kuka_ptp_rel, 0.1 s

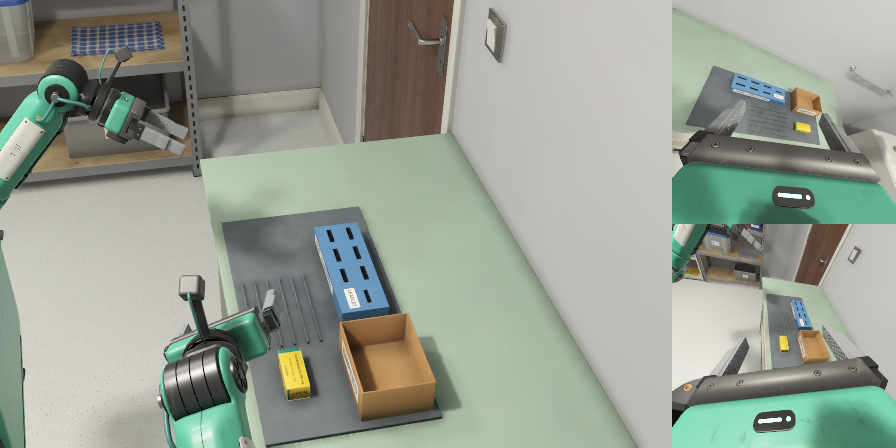R joints 75 50 -56 141 -101 48 -2, 416 -22 397, 29 87 -39, 91 -13 39, 110. L joints -16 50 59 132 -93 79 15, 426 484 348, 83 -30 -46, -15 -93 32, 110. Torso joints 678. Base. Camera 291 -876 1214, 23 75 -61, 96 -28 2

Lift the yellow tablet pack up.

R: PTP_REL {A1 0.08, A2 -0.26, A3 -0.10, A4 -0.08, A5 -0.20, A6 0.14, A7 0.18}
L: PTP_REL {A1 -0.02, A2 -0.08, A3 -0.01, A4 -0.18, A5 0.04, A6 -0.01, A7 -0.20}
SET_base({forward 0.5, left 4.8, turn_left -0.05})
